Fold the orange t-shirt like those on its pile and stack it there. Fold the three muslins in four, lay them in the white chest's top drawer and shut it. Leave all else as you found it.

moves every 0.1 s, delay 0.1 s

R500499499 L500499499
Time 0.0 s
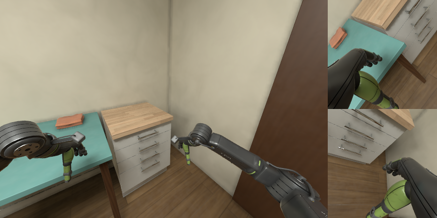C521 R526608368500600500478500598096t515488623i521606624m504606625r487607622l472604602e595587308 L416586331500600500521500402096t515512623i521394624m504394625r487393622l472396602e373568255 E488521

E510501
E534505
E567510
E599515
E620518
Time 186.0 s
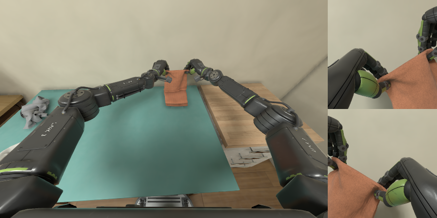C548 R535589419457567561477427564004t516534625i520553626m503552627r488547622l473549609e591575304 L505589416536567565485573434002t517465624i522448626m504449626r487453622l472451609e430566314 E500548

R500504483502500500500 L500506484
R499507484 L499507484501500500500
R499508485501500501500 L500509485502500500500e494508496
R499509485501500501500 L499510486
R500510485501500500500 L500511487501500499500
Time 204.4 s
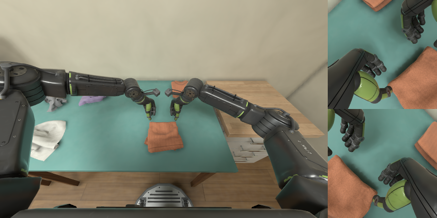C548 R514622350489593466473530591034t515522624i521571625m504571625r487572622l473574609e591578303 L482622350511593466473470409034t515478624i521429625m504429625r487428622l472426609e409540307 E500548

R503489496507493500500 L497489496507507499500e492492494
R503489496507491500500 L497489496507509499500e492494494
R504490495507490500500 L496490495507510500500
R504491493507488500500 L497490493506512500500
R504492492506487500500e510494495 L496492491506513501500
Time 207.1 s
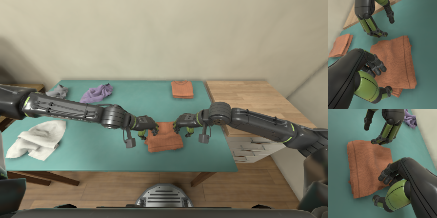C548 R522621320501600500412500547034t515522624i521571625m504571625r487572622l473574609e614577284 L482621316499600500413500451034t515478624i521429625m504429625r487428622l472426609e392542296 E500548

R499516489500492500500 L502517486500508500500
R499511493500495500500 L501511492500505499500
L500504496
R500500499 L499500499500501500500
L500499499
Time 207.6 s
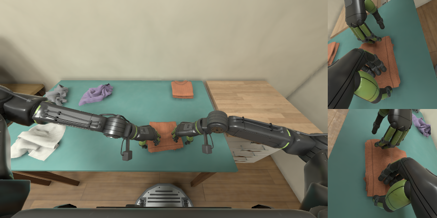C548 R521629315501600500406501534034t515522624i521571625m504571625r487572622l473574609e615579282 L483629310500600500407500462034t515478624i521429625m504429625r487428622l472426609e392547297 E500548

hold
R500501499 L500500499
R500504499 L499503499
R500507499 L499507499
R499510499 L499510499
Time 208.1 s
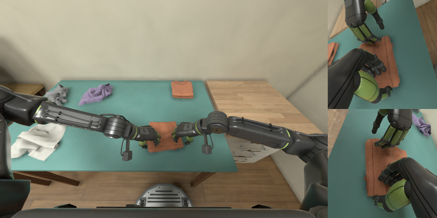C548 R521630315501600500406501535034t515522624i521571625m504571625r487572622l473574609e615580281 L483630310500600500407500463034t515478624i521429625m504429625r487428622l472426609e392548297 E500548

R499512499 L500511498
R500512499501499501500 L500511499
R500510500 L499510499
R501507500 L499507499
R500504499 L499504499
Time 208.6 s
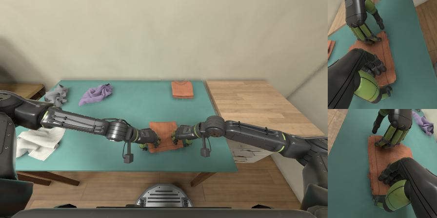C548 R521637315500600500406500534034t515522624i521571625m504571625r487572622l473574609e614583280 L483636310500600500407500463034t515478624i521429625m504429625r487428622l472426609e393553297 E500548

hold
hold
hold
Rt500505500i500496500m500496500r500495500l500496500 L500500500t500496500i500504500m500504500r500505500l500505500
R500502499 L501500500
R499502500i500496500r500495500l500496500 Lt500496500m500504500r500505500l500505500
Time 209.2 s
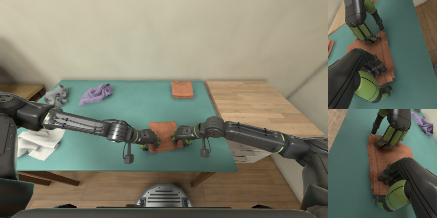C548 R521637315499600501406499534032t515523624i521570625m504570625r487571622l473573609e614583280 L483637310500600500407500463032t515477624i521429625m504429625r487429622l472427609e392554298 E500548

Rt500504500i500496500m500496501r500495500l500495500 L501500499t500496500i500504500m500504500r500505500l500505500
Rt500504500i500496500r500495500l500495500 Lm500504500r500505500l500505500
R500501499i500496500m500496501r500495500l500495500e499497503 L501500499t500497500i500504500m500504500r500505500l500505500
Rt500504500i500495500m500495500r500495500l500494500 L501500500500499500500t500496500i500504500m500504500r500506500l500505500
R500502499t500504500i500495500m500495500r500495500l500494500 Li500504500m500504500r500506500l500505500
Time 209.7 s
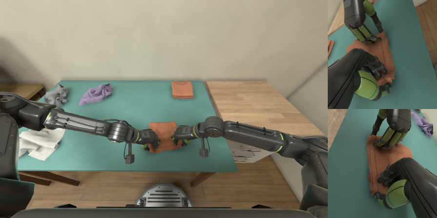C548 R520637316499600501406499534019t515530624i521564625m504564625r487562622l472565610e614583281 L483637310500600500407500463020t515471624i521436625m504436625r487437622l472436609e393554298 E500548

Rt500504500i500495500m500495500r500495500l500494500 L500500500t500496500i500504500m500504500r500506500l500505500
R501502499t500504500i500494500m500495500r500495500l500494500 L501500499t499496500i500505500m500504500r500506499l501505500
R501502499t500504500i500494500m500495500r500495500l500494500 Lt499496500i500505500m500504500r500507499l501505500
Rt500504500i500493500m500495500r500495500l500494500 Lt500496500i500505500m500504500r500507499l500505500
Rt500505500i500492499m500495500r500494500l500494500 Lt500496500i500506500m500505500r500506500l500505500
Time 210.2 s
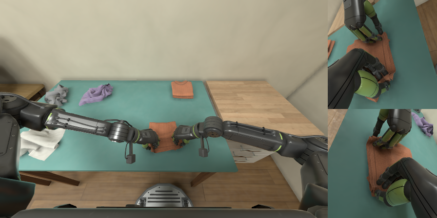C548 R520637316499600501406499534009t515535624i521559626m504559625r487555622l472556610e614583281 L484637311500600500407500462010t515466624i521441626m504440625r487444622l473443609e393555298 E500548

Rt500505500i500491499m500494500r500494500l500494500 L499500499t500495500i500506500m500505500r500506500l500505500
Rt500505500i500491498m500494500r500495500 Lt500495500i500507499m500505500r500505500l500505500
Rt500506500i500492498m500494500 Lt500494500i500508499m500506500
Rt500506500m500493499 Lt500493499i499508498m500506499
Rt500506499m500499499 Lt500494499m500507499
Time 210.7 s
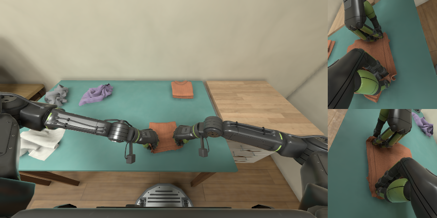C548 R520637316499600501406499534000t515541625i522550626m504552626r487547622l472549610e613583282 L484637311500600500407500462003t515463626i522445627m504445626r487451622l472451609e393555298 E500548

Rt501505498i499497499m501497499 Lt501489497i499507498m501504498
R501498500499501499500t502512495i498493497m501497498 L499497500t502482494i499511496m501505497
R501493500t502518493i498489496m501495498 L498492500500501501500t502476491i499514495m501507496
R500486501t502518493i498488496m500495498 L498486500500502501500e503480502
R499480501500500499500 L500480501500502500500
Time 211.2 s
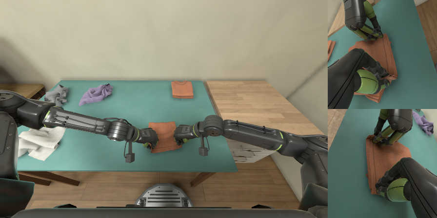C548 R520636316500600500406500534000t514544624i521551626m504549625r487547622l472549610e613582282 L483635311499600500407499463000t515461625i522447627m504446626r487452622l472451609e393553298 E500548

R499479502t503517493 L500478503500502500500
R499479503 L499479504500502500500i497513495
R499480504m501495497 L499480506500502500500e498485496
R498480505t502499500i501500500m500501500r500504500l501504500 L499481508500502500500e496491495
R498481506500499500500t502500500 L499482510500502500500e497492496
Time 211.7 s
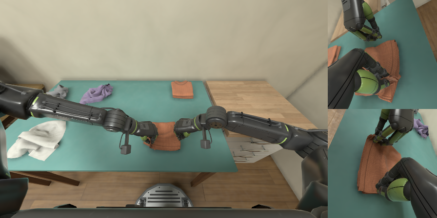C548 R520625318501600500406501534000t513544624i520550625m504549625r487547622l472549610e613578284 L483624313499600500406499467000t515461625i522447627m504446626r487453622l472451609e394541297 E500548

R498482508500498500500t502502500i501499500 L500481512e501489498
R499486508500498500500t502503499 L500485511500501500500e502489499
R499489506t501502499i500500499 L500489509
R499494502500499500500 L500494504
R499497500t501502499
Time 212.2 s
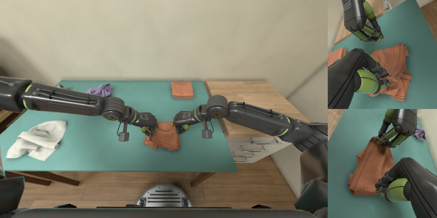C548 R519617322501600500405501532000t514542625i521550626m504550626r487551622l473553610e612574288 L483617319499600500405500469000t515461625i522447627m504446626r487453622l472451609e393537296 E500548

hold
R500499499
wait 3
Ri501502500 L499500499
Rt501503499
hold
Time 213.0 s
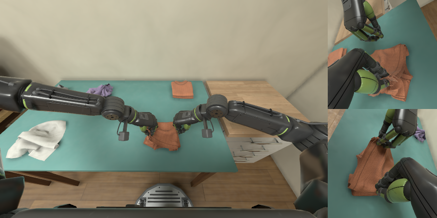C548 R519617322501600500405501531000t513541624i521549625m504550626r487551622l473553610e612574288 L483617319499600500405499469000t515461625i522447627m504446626r487453622l472451609e393536296 E500548

Rt501502499
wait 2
R506497500500502500500t501503499i501504501 L501494503
R513495502500504500500t501499500i501506501m500503500r500503500l499504500 L502489508
R519494503500506500500t501489500i501514502m500510500r500507500l498510500 L503484513500499500500
R522493504500508500500t501481500i501517500m500519500r500519501l500515500 L503481517500498500500
R523493505500508500500t501482500i500521500r500515500l500516500 L504481518500497500500
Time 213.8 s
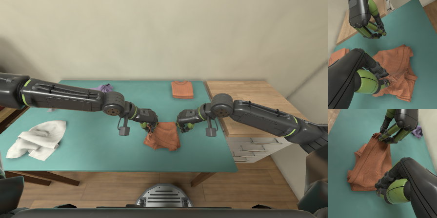C548 R524616323501600500407501537000t514539624i522551626m504553626r487554622l472556610e615573284 L484613323499600500405499468000t515461625i522447627m504446626r487453622l472451609e394534296 E500548

R523493506500507500500t500489500m501512500r500509499 L503484519500497500500
R522494506500507500500t500496500i499509499r500506499l500507499 L503487521500497499500
R521494506501507500500m500502500 L502490521500497500500
R521495507500507500500i499500500 L502492522501496500500e508497505
R520495507500507500500t501501500i499499500r500501500 L501494522501496500500e509498506
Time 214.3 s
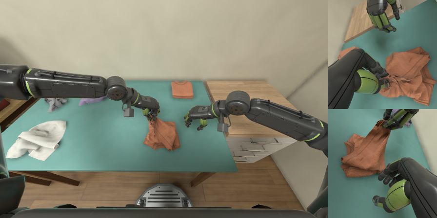C548 R536613327500600500413500550035t514522624i522572626m504571626r487571622l472573609e622569276 L485605334500600499407500463000t514461625i522447627m504446626r487453622l472451609e397533298 E500548

R519495508500507500500 L501495522500496500500e509501507
R519496509500507499500 L501496524500495500500e509502507
R518497509500506499500 L501497525501494500500e511502508
R517496508500505500500 L501497524501494500500e510501507
R513496507501504500500 L500498519500496500500e508502506
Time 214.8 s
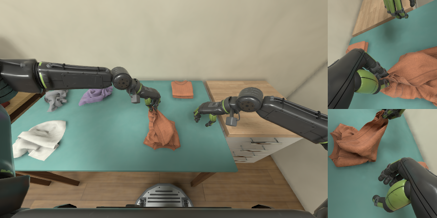C548 R547611332500600499420501560034t515522624i521571626m504571626r487572622l472574609e625566270 L486603348500600500411500455000t514461625i522447627m504446626r487453622l472451609e402533301 E500548

R508498504501503500500 L499499513500497500500
R503499501500502500500 L499499506
R500499500
hold
hold
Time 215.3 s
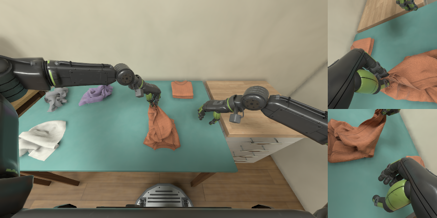C548 R551610334500600500424500564034t515522624i521571626m504571626r487572622l472574609e626565268 L487603354500600500413500451000t514461625i522447627m504446626r487453622l472451609e404534303 E500548

hold
hold
L499498499
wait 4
L499501507500497500500
L498503515500495500500
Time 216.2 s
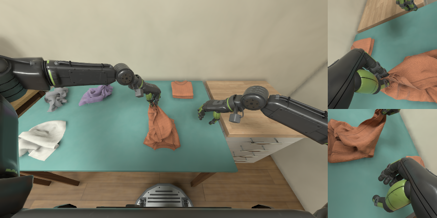C548 R551610334500600500423500564034t515522624i521571626m504571626r487572622l472574609e626565268 L486603355500600500413500450000t514461625i522447627m504446626r487453622l472451609e404533303 E500548

L498506522500493500500
L498508527501492500500
L498511528501491500500
L497512527500492500500e515508509
L497513525500492500500
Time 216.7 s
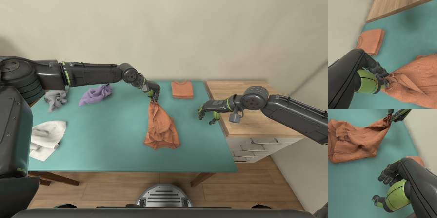C548 R551610334500600500423500564034t515522624i521571626m504571626r487572622l472574609e626565268 L486608368500600500421500438000t514461625i522447627m504446626r487453622l472451609e410537307 E500548

L497514524501493500500
L497516522501494500500
L497517522501494500500
L497520521501494500500
L497522520501495500500
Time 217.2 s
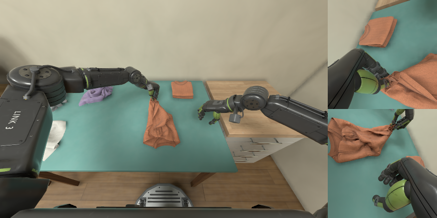C548 R551610334500600500423500564034t515522624i521571626m504571626r487572622l472574609e626565268 L484617382500600500430500429000t514461625i522447627m504446626r487453622l472451609e418545312 E500548

L497523518501495500500
L496523517500495500500
L497519513500497500500e516519504
L498514508501498500500e512513503
L498506503e506507502
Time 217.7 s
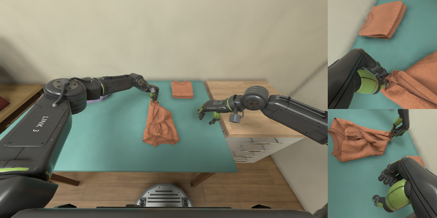C548 R551610334500600500423500564034t515522624i521571626m504571626r487572622l472574609e626565268 L483629391500600499435499424000t514461625i522447627m504446626r487453622l472451609e426556314 E500548

Le502501500
hold
hold
hold
Lt502483494i499509497m500504498r500497500l499497500
Lt502498498i500496500m500494499r500489501l498488501
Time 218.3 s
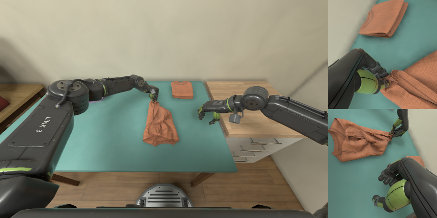C548 R551610334500600500423500564034t515522624i521571626m504571626r487572622l472574609e626565268 L483630392500600500436500423000t514461625i522447627m504446626r487453622l472451609e427557315 E500548

Lt501513499i500485499m500490498r499480501l499481501
Lt501517499i499484499m501484499r500478501l501480500
Lt500518499i499483499m500486500r501486499
Lt500509500i500492499m500492501r501493499l501493499
Lt500502500l501496499
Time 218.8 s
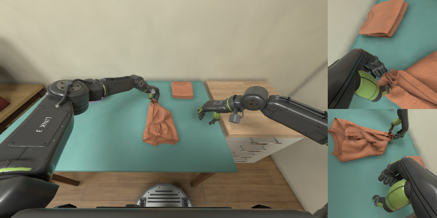C548 R551610334500600500423500564034t515522624i521571626m504571626r487572622l472574609e626565268 L483630392500600500436500423029t515475624i521431626m504431625r487430623l472430610e427557315 E500548

Li500501500
hold
hold
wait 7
L496489499500501500500
L493478498500502500500
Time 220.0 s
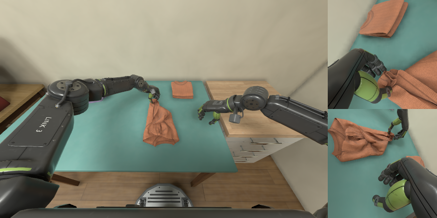C548 R551610334500600500423500564034t515522624i521571626m504571626r487572622l472574609e626565268 L483630392500600500436500423034t515478624i521429625m504429625r488428622l473426609e427557315 E500548

L489472498500503500500
L486472496500503500500
L483477493500504499500
L482484489500505499500
L480488484499506500500
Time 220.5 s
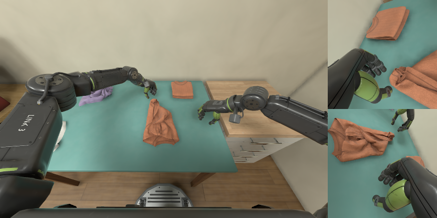C548 R551610334500600500423500564034t515522624i521571626m504571626r487572622l472574609e626565268 L477618391500600501432500427034t515478624i521429625m504429625r488428622l473426609e419551312 E500548

L480488480499506500500e476490489
L479490475500506500500
R499498499 L478491470500507500500
L476492465500508500500
L475493461499508500500
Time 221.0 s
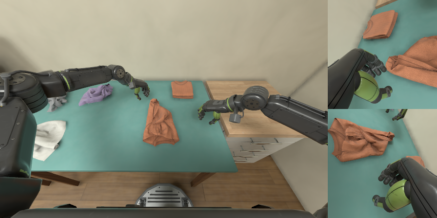C548 R551610334500600500423500564034t515522624i521571626m504571626r487572622l472574609e626565268 L466612379500600500424500435034t515478624i521429625m504429625r488428622l473426609e403546305 E500548

L474495457499509500500e466498473
L475496457499509500500e467497469
L480498463499507500500
L486499473499505500500
L493499486
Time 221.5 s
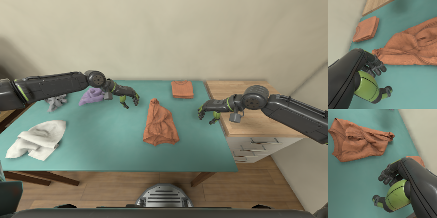C548 R551610334500600500423500564034t515522624i521571626m504571626r487572622l472574609e626565269 L453610358500600500415500448034t515478624i521429625m504429625r488428622l473426609e386544290 E500548

hold
L500500499
L500499499
L501499498500501500500
L506499495500503500500
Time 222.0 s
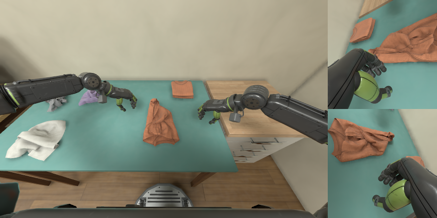C548 R551610334500600500423500564034t515522624i521571626m504571626r487572622l472574609e626565269 L452610354500600500414500450034t515478624i521429625m504429625r488428622l473426609e383545287 E500548

L512500491500505500500
L519501487500507500500
L524502485500509499500
L526503484500510499500e508498509
L526504484500509500500e509498510
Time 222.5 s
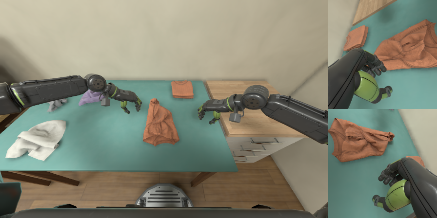C548 R551609334500600500423500564034t515522624i521571626m504571626r487572622l472574609e626565269 L459611349500600500409500460034t515478624i521429625m504429625r488428622l473426609e385546289 E500548

L525506484500508500500e508501509
L524508484500508500500
L523508485500508500500
L523508486500507499500
L523509486501507499500
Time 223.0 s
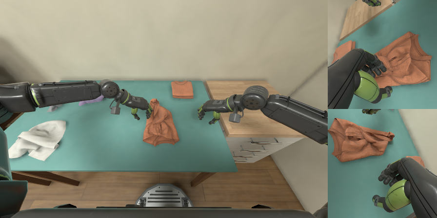C548 R551610334500600500423500564034t515522624i521571626m504571626r487572622l472574609e626565269 L473615341500600499403500475034t515478624i521429625m504429625r488428622l473426609e390546295 E500548

L523510485501507500500
L524510485500506500500e516501513
L525512485500506500500e517502513
L523515485500506500500e518506513
L519518487500504499500e516509511
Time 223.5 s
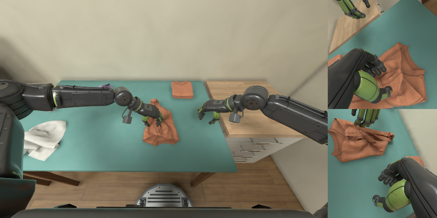C548 R551610334500600500423500564034t515522624i521571626m504571626r487572622l472574609e626565269 L485621334500600500401500486034t515478624i521429625m504429625r488428622l473426609e398548302 E500548

L511520493500502499500
L503524496
L499520498
L499515499
L499507499
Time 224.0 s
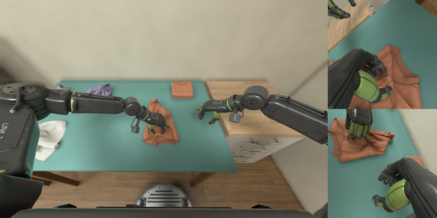C548 R551610334500600500423500564034t515522624i521571626m504571626r487572622l472574609e626565269 L492633330500600500400500492034t515478624i521429625m504429625r488428622l473426609e404554305 E500548

hold
hold
hold
Lt500496500i500505500m500505500r500506500l500505500
hold
Lt500496500i500506500m500506500r500506500l500505500
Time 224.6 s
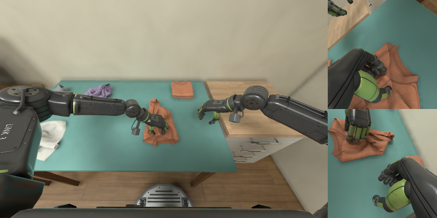C548 R551610334500600500423500564034t515522624i521571626m504571626r487572622l472574609e626565269 L492635330500600500400500492030t515476624i521431626m504431626r487431622l473428609e404556306 E500548

Lt500496500i500506500m500506500r500506500l500505500
Li500506500m500506500r500506500l500505500
Lt500497500i500506500m500506500r500506500
Lt500496500i500506500m500506500r500506500l500505500
Lt500496500i500506500m500506500r500506500l500504500
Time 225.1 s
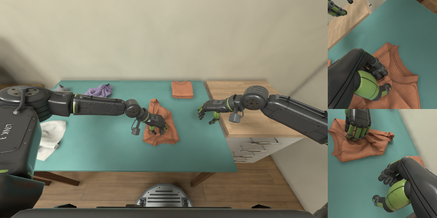C548 R551610334500600500423500564034t515522624i521571626m504571626r487572622l472574609e626565269 L492635330500600500400500492016t515471624i521440626m504440626r487440622l473435609e404556306 E500548

Lt500496500i500506500m500506500r500506500l500504500
Lt500496500i500506499m500506499r500506500l500504500
Lt500496500i500506499m500506499r500506499l500504500
Lt500495500i500506499m500506500r500506499l500504500
Lt500495500m500505500r500505500l500505500
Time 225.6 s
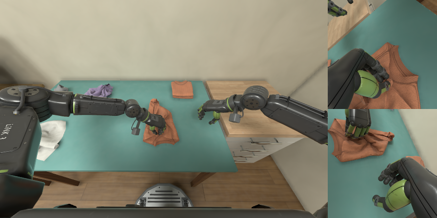C548 R551610334500600500423500564034t515522624i521571626m504571626r487572622l472574609e626565269 L492635330500600500400500492001t515465624i521449625m504449625r487449622l472442609e404556306 E500548

Lt500495500i500504499r500503500l500505500
Lt500493500l500505500
Lt500493499l500505500
Lt500492499l500504500
Lt500491499
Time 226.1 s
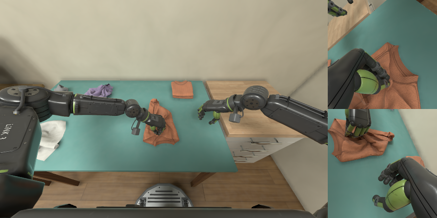C548 R551610334500600500423500564034t515522624i521571626m504571626r487572622l472574609e626565269 L492635330500600500400500492000t515462625i521451625m503451626r487453621l472449609e404556306 E500548

hold
Lt500494498i500501500m501503499
Lt501487495i499507497m501506497
Lt501479493i499511496m501508496
Lt501477492i498512495m501508496
